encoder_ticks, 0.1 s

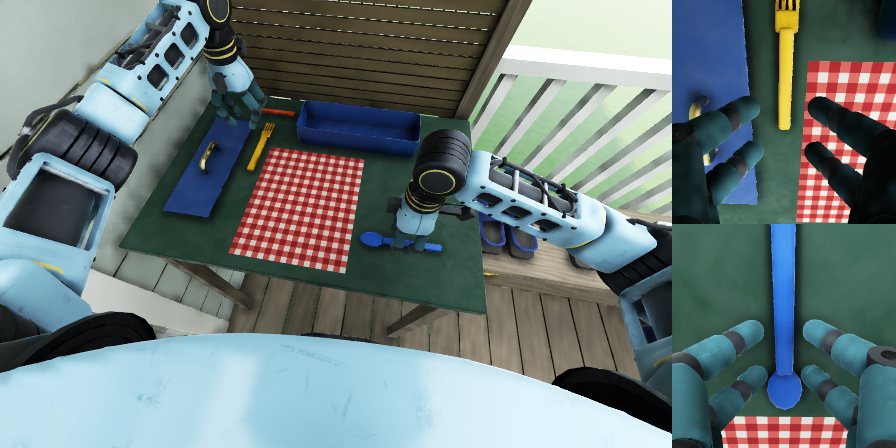R joints 55 40 -69 122 66 -102 -102, 368 -108 862, 0 0 -100, -100 5 0, 25, tips 19 -21 131, 19 21 131, -19 21 131, -19 -20 131. L joints 72 31 -54 61 63 -104 108, 599 274 938, 0 0 -100, -7 -100 0, 31, tips 19 23 131, 19 -24 131, -19 -23 131, -19 23 131. Torso joints 668. Base. Head 6 61. Camera 119 7 1350, 47 5 -88, 11 -99 0
2673,2501,1268,3438,2801,893,883,25,19,-21,131,19,21,131,-19,21,131,-19,-20,131,2871,2402,1430,2738,2766,862,3272,31,19,23,131,19,-24,131,-19,-23,131,-19,23,131,668,0,0,2048,2118,2747

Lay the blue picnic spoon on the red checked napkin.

2667,2502,1259,3433,2790,904,880,25,19,-21,131,19,21,131,-19,21,131,-19,-21,131,2871,2402,1430,2738,2766,862,3272,31,19,24,130,19,-24,132,-19,-24,132,-19,23,132,668,0,0,2048,2118,2747
